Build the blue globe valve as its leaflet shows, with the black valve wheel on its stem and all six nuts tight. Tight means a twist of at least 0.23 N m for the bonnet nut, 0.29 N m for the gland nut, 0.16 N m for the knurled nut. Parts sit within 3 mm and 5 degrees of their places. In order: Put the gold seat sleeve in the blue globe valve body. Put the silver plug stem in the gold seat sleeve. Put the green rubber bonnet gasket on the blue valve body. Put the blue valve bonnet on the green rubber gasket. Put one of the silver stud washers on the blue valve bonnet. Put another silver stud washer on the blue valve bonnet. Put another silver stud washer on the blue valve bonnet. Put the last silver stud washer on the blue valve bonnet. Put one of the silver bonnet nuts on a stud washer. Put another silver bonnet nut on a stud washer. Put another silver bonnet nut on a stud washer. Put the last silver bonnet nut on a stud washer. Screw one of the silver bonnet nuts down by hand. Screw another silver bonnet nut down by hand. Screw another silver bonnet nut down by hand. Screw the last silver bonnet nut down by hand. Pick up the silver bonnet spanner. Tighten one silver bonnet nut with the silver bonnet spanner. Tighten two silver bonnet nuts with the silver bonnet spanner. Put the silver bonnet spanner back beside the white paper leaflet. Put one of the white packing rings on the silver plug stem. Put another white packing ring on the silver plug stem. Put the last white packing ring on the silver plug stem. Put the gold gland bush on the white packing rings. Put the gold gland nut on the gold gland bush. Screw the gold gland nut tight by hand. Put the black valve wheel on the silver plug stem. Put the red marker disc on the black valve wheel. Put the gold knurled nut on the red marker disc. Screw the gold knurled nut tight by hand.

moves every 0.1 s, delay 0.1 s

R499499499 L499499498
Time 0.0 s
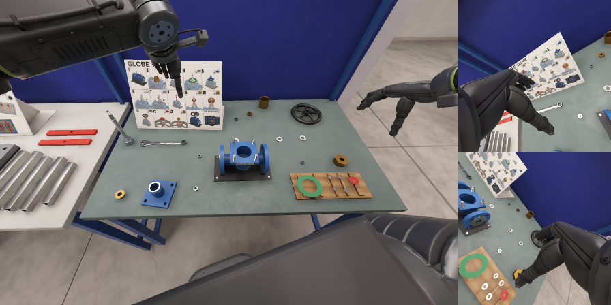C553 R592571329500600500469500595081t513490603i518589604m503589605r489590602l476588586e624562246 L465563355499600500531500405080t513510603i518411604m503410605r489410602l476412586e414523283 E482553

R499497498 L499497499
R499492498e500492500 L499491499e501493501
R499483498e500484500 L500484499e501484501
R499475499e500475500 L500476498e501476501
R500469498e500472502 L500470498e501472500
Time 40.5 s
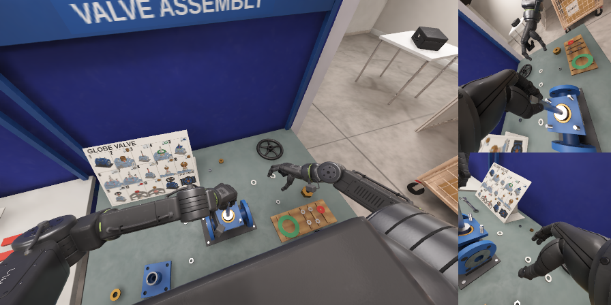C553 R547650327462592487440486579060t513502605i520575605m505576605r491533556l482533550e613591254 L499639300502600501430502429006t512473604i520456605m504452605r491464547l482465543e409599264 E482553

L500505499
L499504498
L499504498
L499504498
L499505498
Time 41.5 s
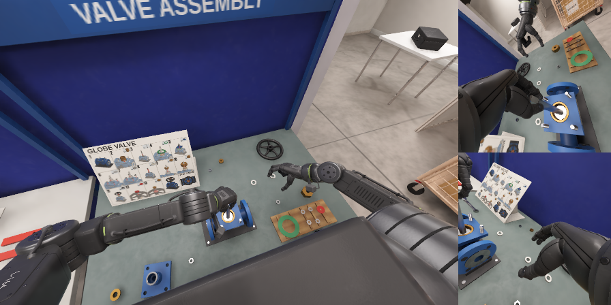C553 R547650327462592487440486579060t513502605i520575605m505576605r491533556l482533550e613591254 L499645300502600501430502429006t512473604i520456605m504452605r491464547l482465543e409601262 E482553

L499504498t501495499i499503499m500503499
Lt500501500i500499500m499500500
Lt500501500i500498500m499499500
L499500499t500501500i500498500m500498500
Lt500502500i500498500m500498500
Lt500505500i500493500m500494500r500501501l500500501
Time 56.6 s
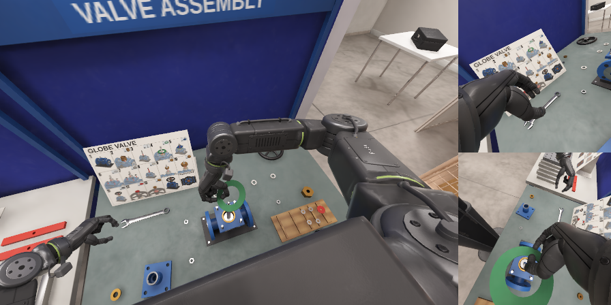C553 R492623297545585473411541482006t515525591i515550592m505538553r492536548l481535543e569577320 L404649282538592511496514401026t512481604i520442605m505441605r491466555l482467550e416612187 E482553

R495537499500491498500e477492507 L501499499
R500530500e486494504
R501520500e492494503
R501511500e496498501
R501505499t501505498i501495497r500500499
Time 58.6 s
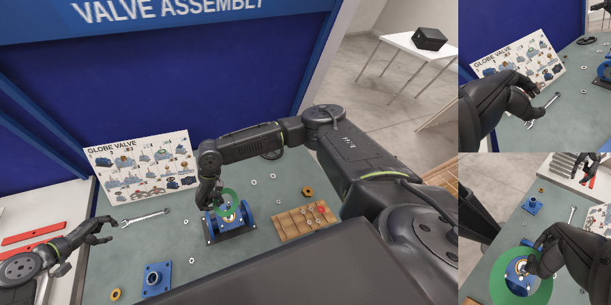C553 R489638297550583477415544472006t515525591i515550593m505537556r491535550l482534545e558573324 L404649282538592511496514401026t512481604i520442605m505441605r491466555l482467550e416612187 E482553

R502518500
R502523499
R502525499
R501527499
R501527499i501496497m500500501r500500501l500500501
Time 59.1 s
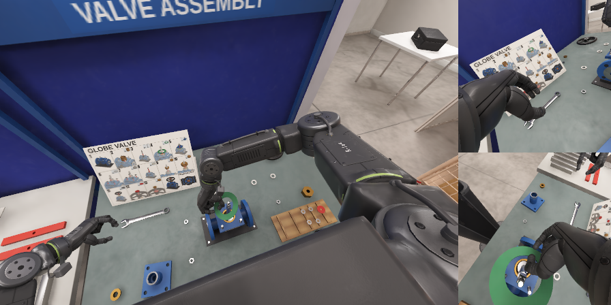C553 R490648297551583476415544472006t515525591i515550593m505537556r491535550l482534545e558578323 L404649282538592511496514401026t512481604i520442605m505441605r491466555l482467550e416612187 E482553

R501528500t501504498i501495497
R502527500t501505498m500500499r500500499l500501500
R503526500l500501499
R504524500t500506497i501494497m500500498r500501498l500501498
R505522500m500500498
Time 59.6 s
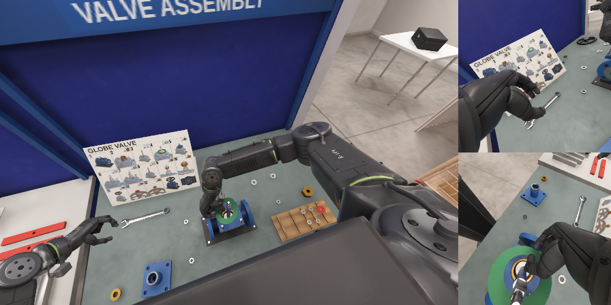C553 R490660298551583476415544472006t515524591i515550592m505537555r492535549l482535545e556584320 L404649282538592511496514401026t512481604i520442605m505441605r491466555l482467550e416612187 E482553

R504519500r500501498e497506497
R503516500t500505498m500501499
R502512500t500504498i501496498
R500507499t500501499i500499499m500500501r500500501
R499503498t500499500i500501500m500499501
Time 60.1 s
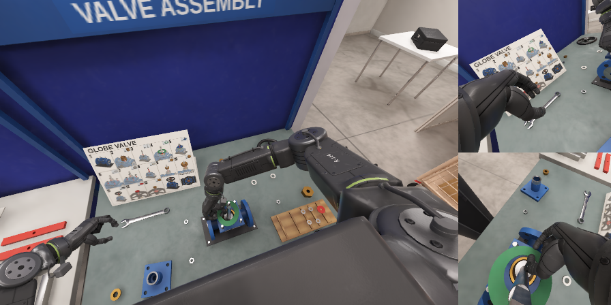C553 R491667298551583476415544472007t515525591i515550592m505538554r492536547l481535544e555587318 L404649282538592511496514401026t512481604i520442605m505441605r491466555l482467550e416612187 E482553

Rt500498500
Rt500497500i500502500
Ri499505500m500500502r500499502l500500501
R500499500t499499500m500500504r500498503
Rm500500503
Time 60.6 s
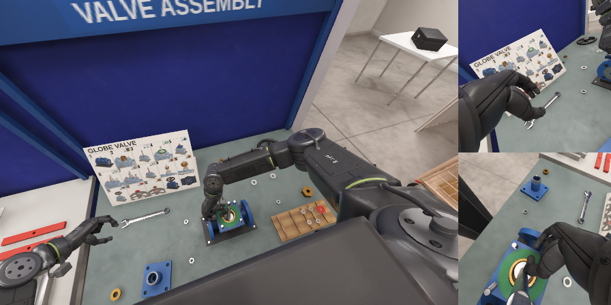C553 R490668298550583477415544472010t515522591i515554592m505537556r492535549l481535544e554588318 L404649282538592511496514401026t512481604i520442605m505441605r491466555l482467550e416612187 E482553

Rr500500502l500500501
Rt500501500i500501500
R501498499i500501500l500500501
R498487498
R496473497
R496457498m500500502r500500501l500500501
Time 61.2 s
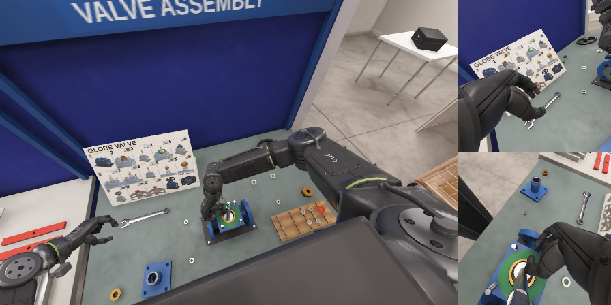C553 R490665297550583477415544472011t514523591i514556592m505537558r492535552l481535546e554587318 L404649282538592511496514401026t512481604i520442605m505441605r491466555l482467550e416612187 E482553

R497447498m500500503r500500502l501498503
R499441498m500500503e507471512
R500438499m500500502r500500502l500500502e507468512
R501437499l500500501e505467511
R501438499m500500501r500499501e503459512
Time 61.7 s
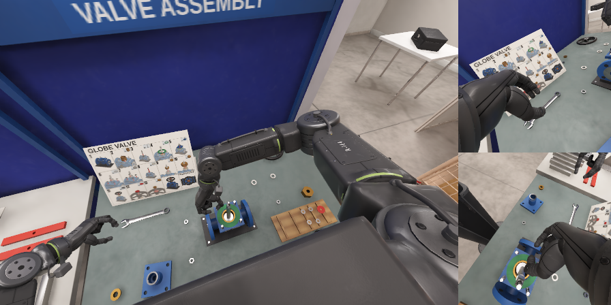C553 R488642297550584477414544473011t514523591i514556592m505537561r492535554l482534549e557577323 L404649282538592511496514401026t512481604i520442605m505441605r491466555l482467550e416612187 E482553

R501443499e500456511
R501449499l501500501e498455509
R501458499e500463506
R502467499
R502480499
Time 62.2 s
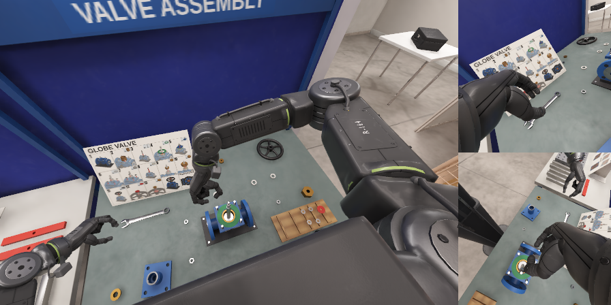C553 R488619297550584477414544473011t514523591i514556592m505537562r492534555l482533550e558559327 L404649282538592511496514401026t512481604i520442605m505441605r491466555l482467550e416612187 E482553

R501490499
R501497499
hold
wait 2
R500500498500500501500
R496499496499500503500e499508499
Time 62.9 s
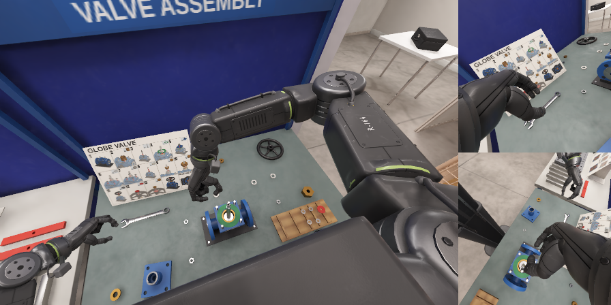C553 R488615297550583477415544472011t514523591i514556592m505537562r492534555l482533550e558555328 L404649282538592511496514401026t512481604i520442605m505441605r491466555l482467550e416612187 E482553

R490497493497499506500e500514499
R484496490495499510500e501524497
R480494488493499514500e502531495
R476491489492500518500e504538492
R473489491491502521500e505546488
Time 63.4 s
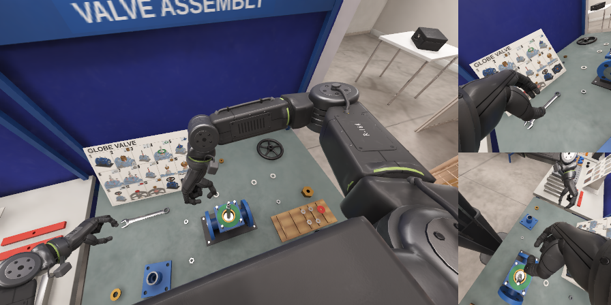C553 R483614294542587473411533469011t514523591i514556592m505537562r492534555l482533550e558563327 L404649282538592511496514401026t512481604i520442605m505441605r491466555l482467550e416612187 E482553

R472487495490504524500e507553483
R474486501490508525500e510558476
R479486510490512526500e513560470
R487489521490516526500e517560462
R496494532491520524500e520560455
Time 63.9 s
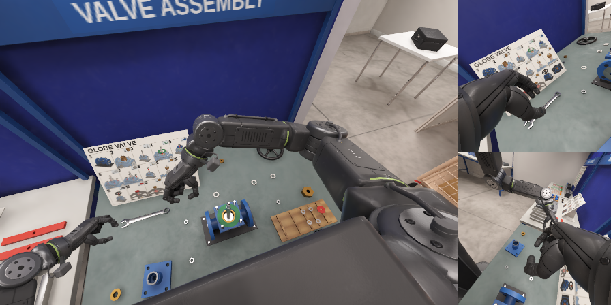C553 R469608293507591458403496474011t514523591i514556592m505537562r492534555l482533550e561585319 L404649282538592511496514401026t512481604i520442605m505441605r491466555l482467550e416612187 E482553

R508503542492525522500e523556447
R522514549493529518500e526552441
R538525553494532513500e529545435
R554536552496533507500e530537432
R568546548497533502500e530528430
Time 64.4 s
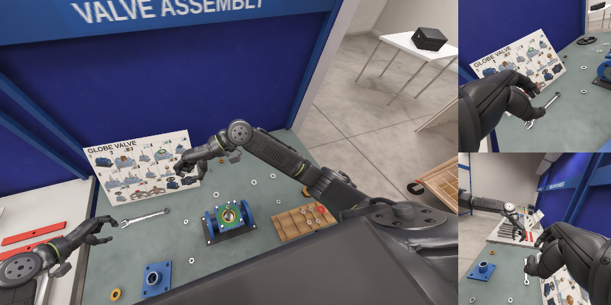C553 R472610311463581454407465513011t514523591i514556592m505537562r492534555l482533550e571608296 L404649282538592511496514401026t512481604i520442605m505441605r491466555l482467550e416612187 E482553

R580553541498533497500e531519430
R589555532498532493500e530511432
R594554521499529489500e529503436 L501500499
R595550511499526487500e526497441
R592544502500522485500e523493447
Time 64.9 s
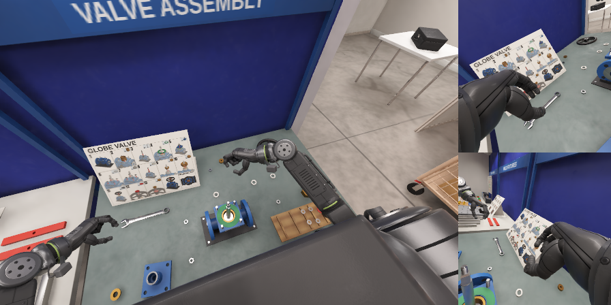C553 R505632329447581473424468556011t515523591i514556592m505537562r492534555l482533550e584617266 L404649282538592511496514401026t512481604i520442605m505441605r491466555l482467550e415612187 E482553

R584536496500518485500e520491455
R573528493500515486500e517489463
R559520492499511488500e514490472
R543514493499508491500
R526508495500504494500
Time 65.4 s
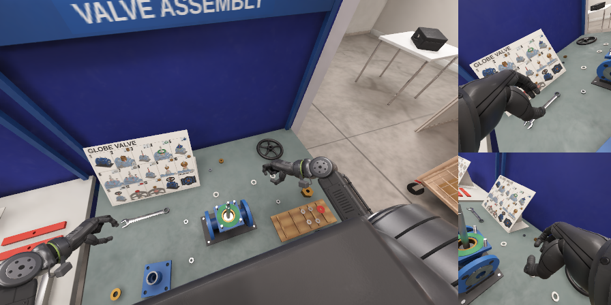C553 R541647329458590486437482576011t515523591i514556592m505537562r492534555l482533550e592613247 L404650282538592511496514401026t512481604i520442605m505441605r491466555l482467550e415612187 E482553

R511503497500502497500
hold
R500500500
R500500500
hold
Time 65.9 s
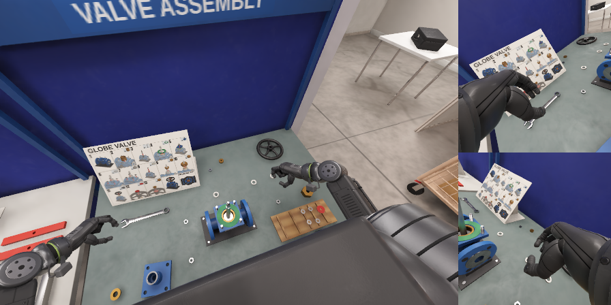C553 R547649328462592487440486578011t515523591i514556592m505537562r492534555l482533550e594612244 L404649282538592511496514401026t512481604i520442605m505441605r491466555l482467550e415612187 E482553

hold
hold
hold
R499500499
hold
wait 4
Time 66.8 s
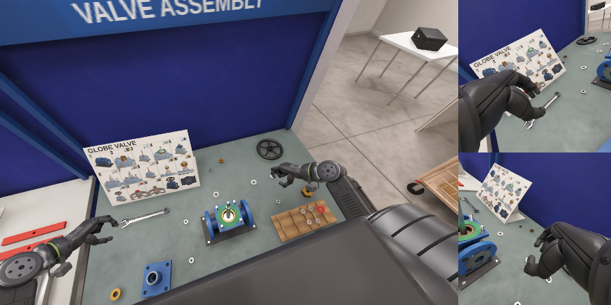C553 R547650328462592487439486578011t515523591i514556592m505537562r492534555l482533550e594612244 L404649282538592511496514401026t512481604i520442605m505441605r491466555l482467550e415612187 E482553

hold
L508506492499507500500t500506500i500494500m500494500
L516513483497514500500t500511500i500488500m500488500
L525520474495522499500t500512500i500487500m500487500
L530524468494526499500e487488493
L534527465494530499500e482485494
L535529463493531498500e477483497
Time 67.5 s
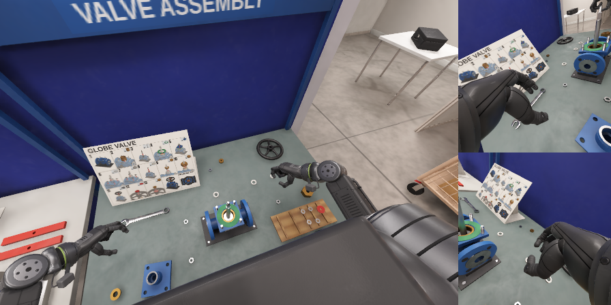C553 R547650328462592487439486578011t515523591i514556592m505537562r492534555l482533550e594612244 L411656274539592499474510404051t512492604i520428605m505428605r491466555l482467550e413609185 E482553

L535530463493531498500e475484503
L534530464493531498500e474485508
L531529468494528499500e478490513
L527528472495525499500e482494516
L519525480496519499500e490500515
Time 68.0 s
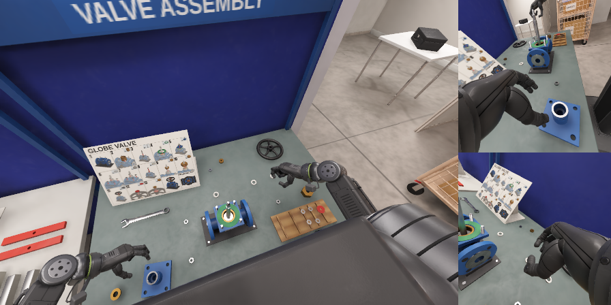C553 R547650328462592487439486578011t515523591i514556592m505537562r492534555l482533550e594612244 L426669258534590472434502425054t512494604i520427605m505427605r491466555l482467550e403603187 E482553

L512521487497513500500
L507514493
L504508496
L502504498500501500500
hold
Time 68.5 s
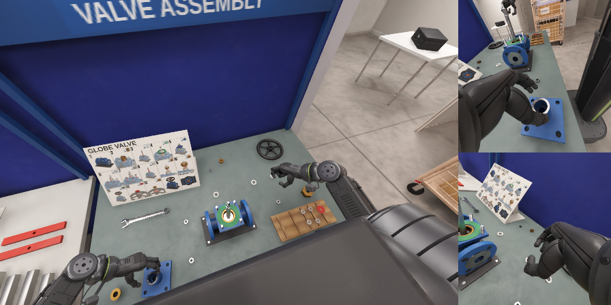C553 R547650328462592487439486578011t515523591i514556592m505537562r492534555l482533550e594612244 L432677252529588463421500439054t512494604i520427605m505427605r491466555l482467550e402604191 E482553

L500500499
hold
hold
L501509500
L501518500
L502525500
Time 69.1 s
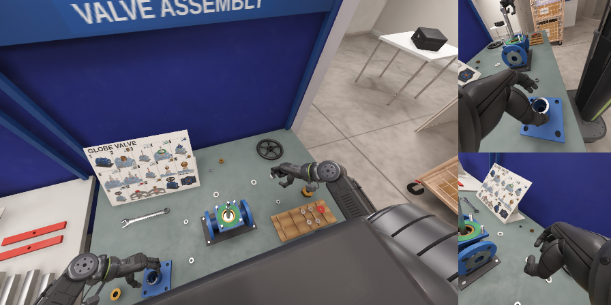C553 R547650328462592487439486578011t515523591i514556592m505537562r492534555l482533550e594612244 L432678251529588463421500439054t512494604i520427605m505427605r491466555l482467550e402605192 E482553

L501525500
L501522500501499500500
L500517499
L500510499
hold
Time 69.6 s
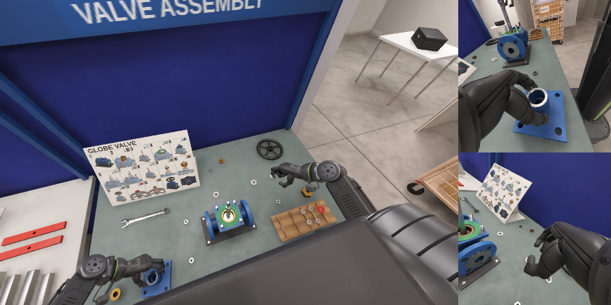C553 R547650328462592487439486578011t515523591i514556592m505537562r492534555l482533550e594612244 L432688252529588463421501439054t512494604i520427605m505427605r491466555l482467550e406610195 E482553

hold
hold
Lt501494500i500505500m500505500
hold
Lt500494500i500505500m500505500
Lt500496500i500505500m500505500
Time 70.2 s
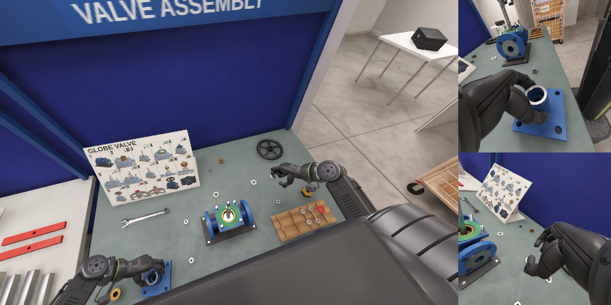C553 R547650328462592487439486578011t515523591i514556592m505537562r492534555l482533550e594612244 L432690252529588463421500438046t513489604i520431605m505431605r491466555l482467550e406610195 E482553

Lt500496500i500505500m500505500
Lt500501500i500505500m500505500
Li500505500m500505500
Lt500491499i500504499m500504499
Lt502474494i499511497m500511496r500499498l500499498
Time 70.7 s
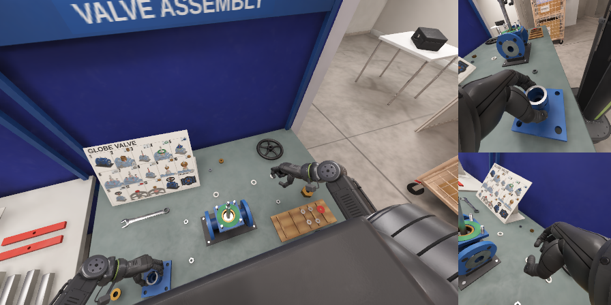C553 R547650328462592487439486578011t515523591i514556592m505537562r492534555l482533550e593612244 L432690252529588463421501438039t513488604i520437606m505437606r491466555l482467550e406610195 E482553

Lt504461486i498518495m500518493r500500497l501500498
Lt504460483i498520494m500519492l501500498
Lt504460483i498522493m499521491r500500498l501500498
Lr500500498
Lt503460483r500500498l500500498
Lr500500498l500500498
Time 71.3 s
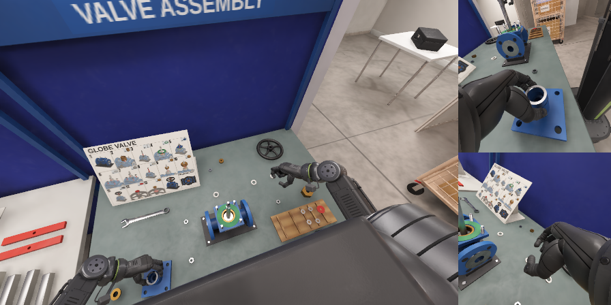C553 R547650328462592487439486578011t515523591i514556592m505537562r492534555l482533550e594612244 L432690252529588463421500438033t513484604i521438605m504438605r492466551l483467546e406610195 E482553

hold
L500496500m501521492r500499498l500499498
L500489500
L500478501
L500466501
L503458503500499500500t508460482m500522490r500499499l500499499
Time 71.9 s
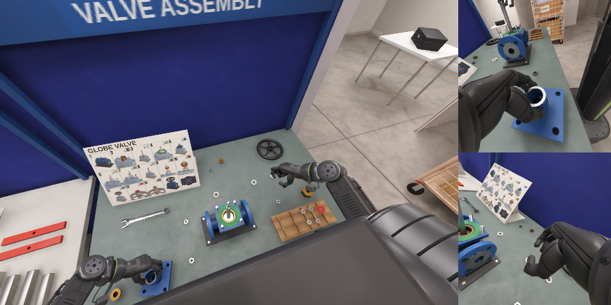C553 R547650328462592487439486578011t515523591i514556592m505537562r492534555l482533550e594612244 L432686252529588463421500438033t509484604i521439605m504437606r492466548l482466543e406609194 E482553

L509449508500498500500
L517448515500498499500
L523451521500498499500
L527457524500498499500t509460482r500499499
L529460526500497499500e491500516
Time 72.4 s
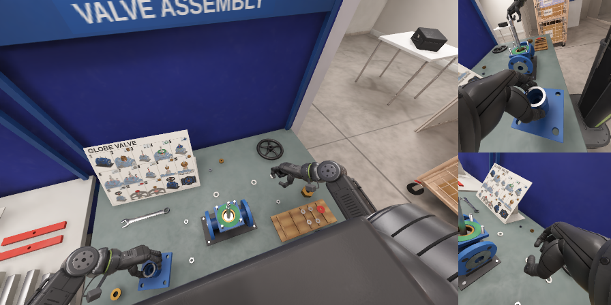C553 R547650328462592487439486578011t515523591i514556592m505537562r492534555l482533550e594612244 L438666257529589464423500436033t509484604i521439605m504437605r492465548l482465543e400603191 E482553

L530461527e492502519
L530463526500498499500e496506522
L530463526500498499500t509459482i496521493m500522491e496506525
L531463526500497499500e495506529
L531462527e493503534
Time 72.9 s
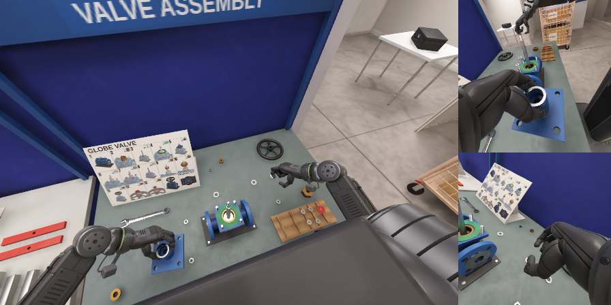C553 R547650328462592487439486578011t515523591i514556592m505537562r492534555l482533550e594612244 L451650269531588465425500434033t512484604i520439605m503438605r492464547l482465542e398604199 E482553

L531462527501497499500e493502537
L530461527e492500541
L530462527500497499500e493499544
L530462527e496498547
L530462527500497499500e498496550
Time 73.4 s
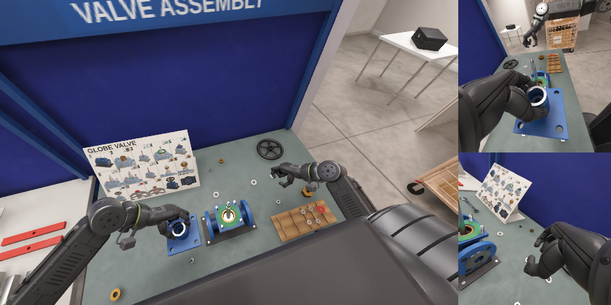C553 R547650327462592487439486578011t515523591i514556592m505537562r492534555l482533550e594612243 L465635281532588466427500431033t515485605i520439605m503439605r492464547l482465542e395606215 E482553

L532462527t504459481m502520491e500494552
L533464527501497500500e503492553
L535468526e507491554
L538473525501497499500e513492552
L540480523e516492549
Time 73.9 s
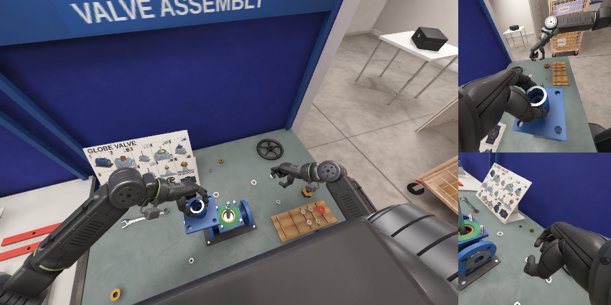C553 R547650327462592487439486578011t515523591i514556592m505537562r492534555l482533550e594612243 L479621292533588467430499429033t513485604i520439605m505438605r492464547l482465542e396603238 E482553

L540489519500498499500e520497541
L536498515500498500500e523502531
L531504510e523507520
L523507507e519507512
L515508504501499499500e512506505
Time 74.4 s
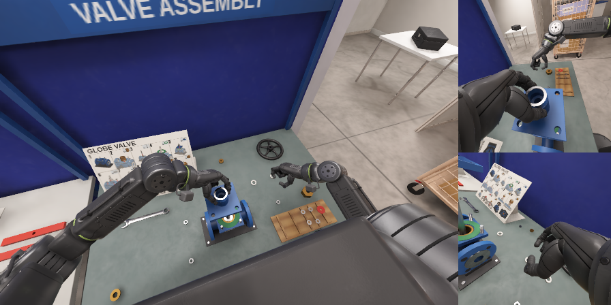C553 R547650327462592487439486578011t515523591i514556592m505537562r492534555l482533550e593612243 L495620300534588467432499427034t513485604i520439605m505438605r492464547l482465542e405603254 E482553

L507507502e506505501
L503504500e503503500
Le501501500
hold
hold
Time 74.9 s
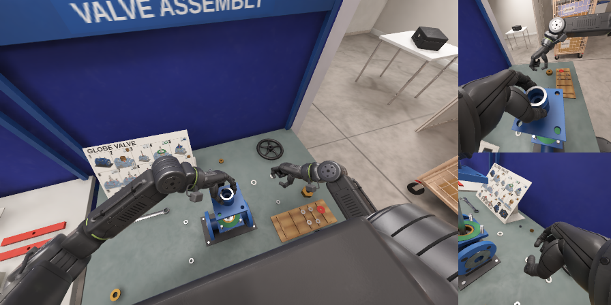C553 R547650327462592487439486578011t515523591i514556592m505537562r492534555l482533550e593612243 L499623301535588468432500427034t513485604i520439605m505438605r492464547l482465542e409605255 E482553

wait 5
L498496498
hold
hold
hold
L500500498500499502500
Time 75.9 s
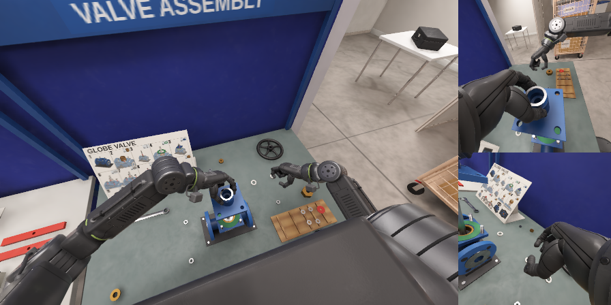C553 R547650327462592487439486578011t515523591i514556592m505537562r492534555l482533550e593612243 L498623301535588468432500427033t513485604i520439605m505438605r492464547l482465542e408605255 E482553

L501504498500498504500
L501511497500499504500
L500515498
L499519498
L499520499
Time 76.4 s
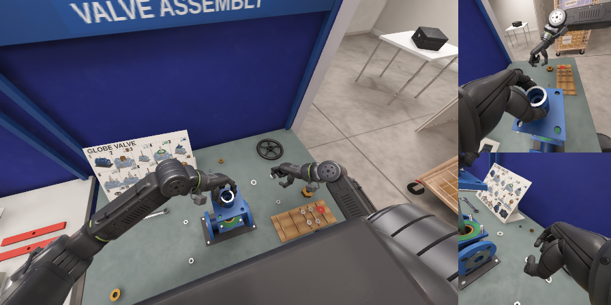C553 R547650327462592487439486578011t515523591i514556592m505537562r492534555l482533550e593612243 L499628300532589468433497426034t513485604i520439605m505438605r492464547l482465542e409606255 E482553

L499521499
L499520499
L499521499
L499521498
L498521498
